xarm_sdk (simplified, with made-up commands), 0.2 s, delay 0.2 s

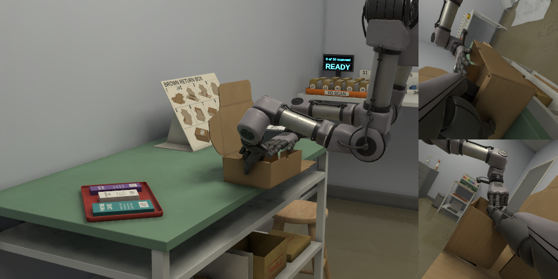R 438 -125 864, -4 48 -88, 14 87 47, 30, tips 57 104 74, 30 143 97, 5 154 102, -20 144 98, -44 122 85. L 461 118 900, 47 -10 -88, 7 99 -8, 6, tips 15 -45 121, 22 -66 124, 5 -66 123, -11 -41 61, -27 -38 55. Base. Camera -279 1768 1379, 46 -87 -21, -88 -47 0
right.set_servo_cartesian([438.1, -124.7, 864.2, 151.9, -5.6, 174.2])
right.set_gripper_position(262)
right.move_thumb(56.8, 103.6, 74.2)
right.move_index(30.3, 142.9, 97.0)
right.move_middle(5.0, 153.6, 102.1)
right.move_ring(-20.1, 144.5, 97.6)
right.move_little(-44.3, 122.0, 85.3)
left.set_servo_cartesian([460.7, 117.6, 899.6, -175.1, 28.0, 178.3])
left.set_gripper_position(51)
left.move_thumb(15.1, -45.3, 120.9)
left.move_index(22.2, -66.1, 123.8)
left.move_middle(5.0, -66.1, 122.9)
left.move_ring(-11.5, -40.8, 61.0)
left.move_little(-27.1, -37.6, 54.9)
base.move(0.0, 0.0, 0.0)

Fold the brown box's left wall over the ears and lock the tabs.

right.set_servo_cartesian([436.4, -125.2, 862.0, 152.1, -5.9, 174.1])
right.set_gripper_position(268)
right.move_thumb(56.4, 103.6, 74.7)
right.move_index(30.6, 142.9, 96.9)
right.move_ring(-20.5, 144.6, 97.4)
right.move_little(-44.1, 122.0, 85.3)
left.set_servo_cartesian([461.5, 118.1, 899.7, -171.1, 28.0, 180.1])
left.set_gripper_position(0)
left.move_thumb(20.5, -76.3, 102.8)
left.move_index(21.2, -51.1, 118.9)
left.move_middle(5.0, -48.7, 115.8)
left.move_ring(-11.5, -42.0, 56.7)
left.move_little(-27.1, -38.6, 52.7)
base.move(0.0, -0.1, 0.0)
